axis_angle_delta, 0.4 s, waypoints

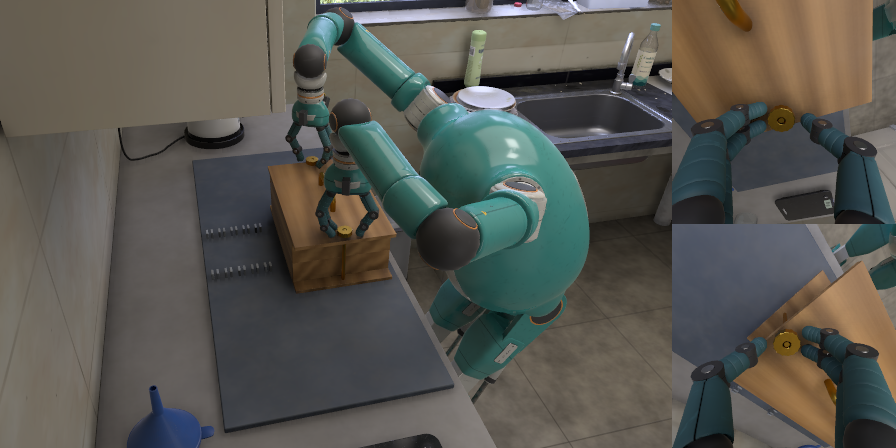R 403 -151 150, 0 1 -100, -79 61 1, 38, tips 0 -28 146, 12 28 146, -12 27 147. L 395 152 150, 0 1 -100, -93 35 0, 38, tips 0 27 146, 12 -27 147, -12 -28 147. Base. Camera 658 1084 828, -21 -80 -57, -97 24 2

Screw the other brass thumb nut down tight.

right position: -1.4 -1.9 3.4; rotation: 0.21 0.06 0.97 0.1; gripper: 3.8; thumb: 0.0 0.0 0.0; index: 0.0 0.0 0.0; middle: 0.0 0.0 0.0
left position: -1.2 2.0 3.4; gripper: 3.8; thumb: 0.0 0.0 0.0; index: 0.0 0.1 0.0; middle: 0.0 0.0 0.0
base: 0.0 0.0 0.0
